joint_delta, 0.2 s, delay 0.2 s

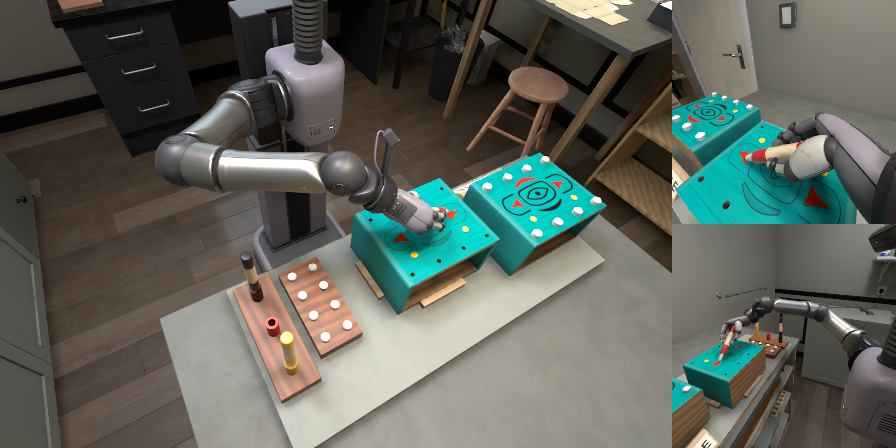R joints 110 50 87 99 -70 -42 56, 536 4 194, -13 74 -66, 98 18 0, 12, tips 12 25 104, 19 50 105, 5 49 106, -9 37 47. Torso joints 706. Base. Camera 800 -374 708, -50 33 -80, 49 87 4

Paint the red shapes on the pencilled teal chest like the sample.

R520578499573511485500488t501514496i499491497m500495498 B500500500
